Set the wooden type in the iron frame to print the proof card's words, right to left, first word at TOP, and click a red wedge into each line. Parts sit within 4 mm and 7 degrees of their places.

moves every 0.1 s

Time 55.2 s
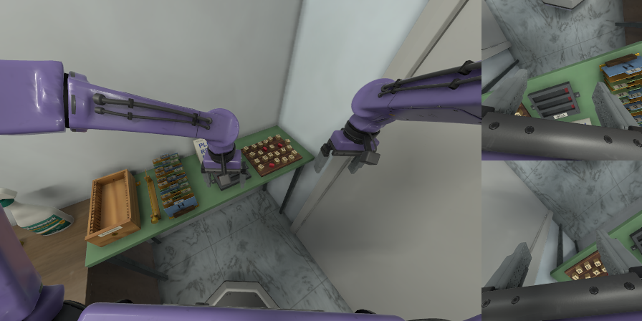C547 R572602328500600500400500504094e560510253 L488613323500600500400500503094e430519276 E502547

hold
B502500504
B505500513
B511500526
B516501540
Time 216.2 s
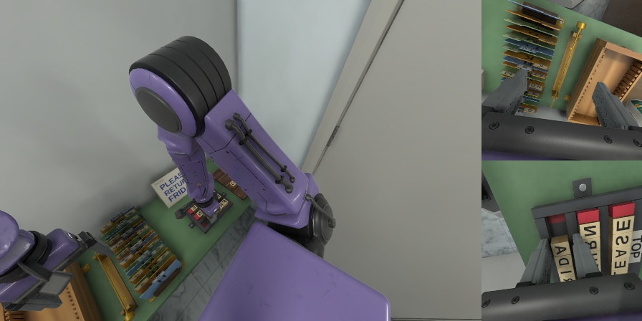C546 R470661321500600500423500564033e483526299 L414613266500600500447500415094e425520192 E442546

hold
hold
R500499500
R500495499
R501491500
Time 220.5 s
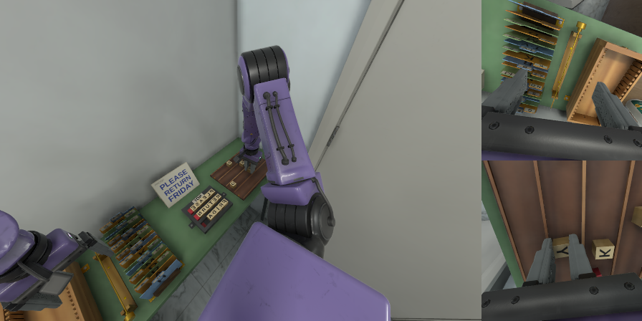C546 R512660382500600500417500556023e511534337 L414613266500600500447500415094e425520192 E442546

R500485500
R500479500
R498477497
R495479492500501499500
R487484482
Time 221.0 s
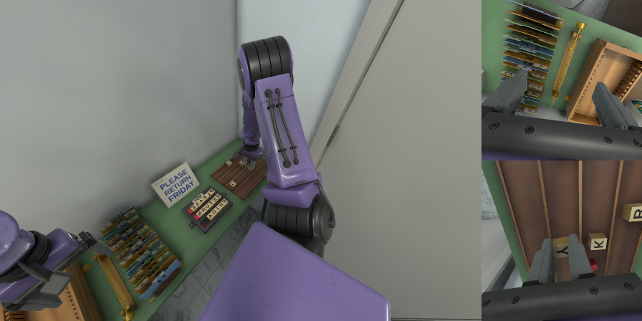C546 R512654382500600500417499556023e511529333 L414613266500600500447500415094e425520192 E442546

R479490469500502500500
R470494458500502500500
R465497450500502500500
R463499445499502500500
R462500443499503500500
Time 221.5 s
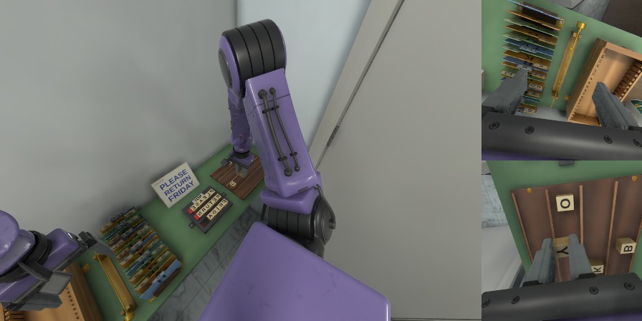C546 R500650365500600501418500558023e504523321 L414613266500600500447500415094e425520192 E442546

R462500443
R461500443500503500500
R461500443
R461500443500502501500
R461500443499502501500
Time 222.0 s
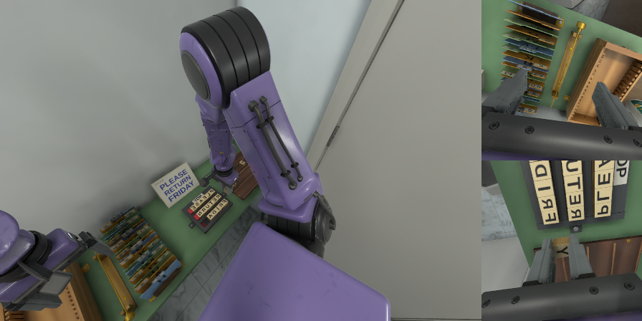C546 R484650343501600501420500561023e495520306 L414613266500600500447500415094e425520192 E442546

R461500443499503501500
R461502444
R463505446499502500500
R468507454499502500500
R475507465e492504487
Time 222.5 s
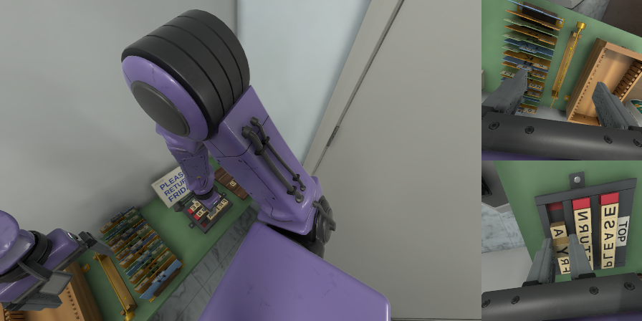C546 R469652321501600501423500563023e488521290 L414613266500600500447500415094e425520193 E442546

R484506478499501501500
R491503488
hold
hold
hold
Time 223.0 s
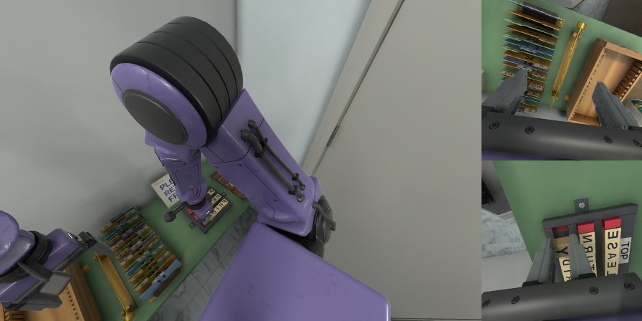C546 R465653315500600500423500564023e487521289 L414613266500600500447500415094e425520192 E442546

hold
R500505501
R500511501
R500515501
R500516501
